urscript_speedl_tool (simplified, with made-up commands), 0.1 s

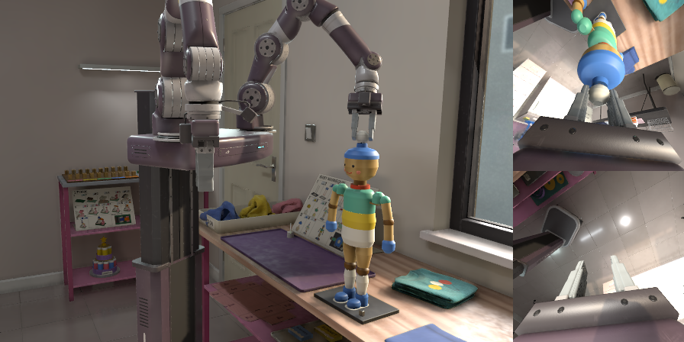R -99 159 883, 0 100 0, 19 0 -98, 45. L 304 94 1317, -13 91 -39, 95 0 -32, 35. Base. Camera 606, 0 15 99, 100 -1 0

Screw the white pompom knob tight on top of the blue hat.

right: speedl(in_tool([0.000, 0.000, 0.000, 0.00, 0.00, 0.00]), a=5)
right: rq_move(133)
left: speedl(in_tool([0.000, 0.000, 0.000, 0.00, 0.00, 0.00]), a=5)
left: rq_move(124)
set_base([0.000, 0.000, 0.00])
